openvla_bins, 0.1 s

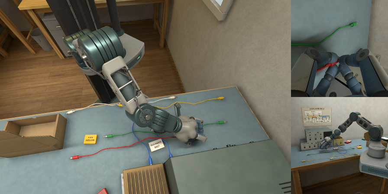R 242 164 608, 77 34 53, 44 32 -84, 9, tips 0 -18 156, 11 0 153, 0 10 152, -18 0 156. Base. Camera 664, -1 -53 -85

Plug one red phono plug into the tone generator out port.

129 127 126 128 135 140 0 128 128 128 128 128 128 128 128 128 128 128 128 128 128 128
